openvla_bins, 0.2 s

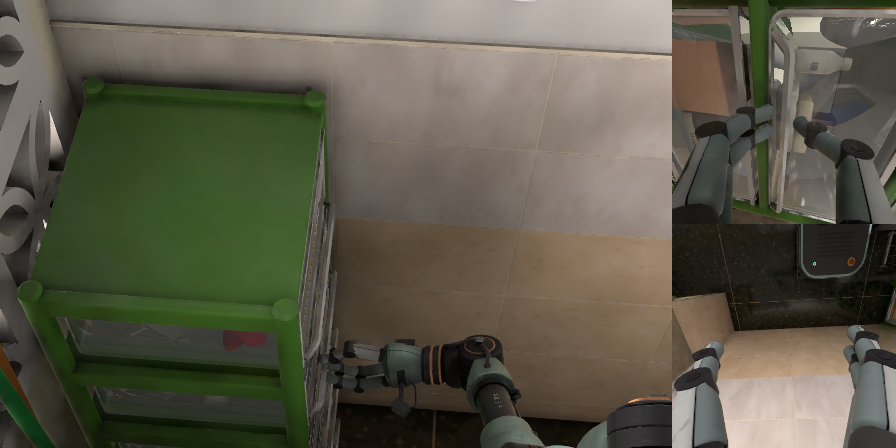R 893 139 1203, 1 59 81, -100 -7 6, 126, tips 0 -75 146, 12 74 147, -12 74 147. L -10 220 1641, -98 3 21, -19 -59 -79, 20, tips 0 18 144, 12 -18 146, -12 -19 146. Camera 1476, -1 -59 -81

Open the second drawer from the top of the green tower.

128 128 128 128 128 128 255 128 128 128 128 128 128 128 128 128 125 128 128 128 127 127 34 128 128 129 128 127 129 128 128 129
